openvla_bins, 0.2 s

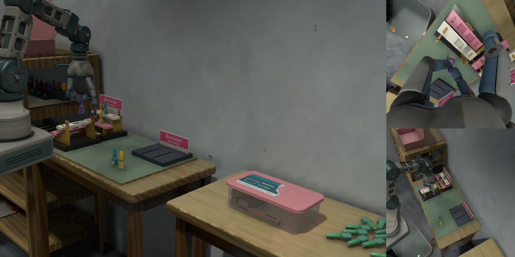R -465 -127 1831, -4 96 28, 69 -17 70, 7, tips 0 -13 157, 98 0 156, 0 13 157, -99 0 155. Camera 635, 4 -96 -28

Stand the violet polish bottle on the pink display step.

110 121 154 126 168 140 0 128 128 128 128 128 128 128 128 128 128 128 128
